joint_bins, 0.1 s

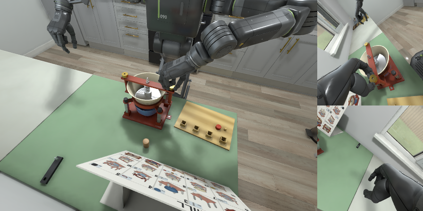R joints 98 89 -87 125 71 -67 41, 414 -373 231, 0 0 -100, 100 -1 0, 16, tips 15 25 124, 15 69 125, 7 44 74, -10 40 66, -21 39 60. L joints 104 46 -103 99 119 -53 -39, 470 118 202, 0 0 -100, -15 99 0, 14, tips 13 -31 123, 23 -62 125, 10 -58 124, -10 -42 56, -22 -42 52. Torso joints 271. Base. Camera 866 191 562, -62 -19 -76, -32 95 3

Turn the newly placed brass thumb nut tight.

129 128 129 128 129 127 127 43 128 128 128 128 128 128 128 128 128 128 128 128 128 128 128 128 126 130 125 133 122 118 0 128 128 128 128 128 128 128 128 128 128 128 128 128 128 128 126 128 128 128
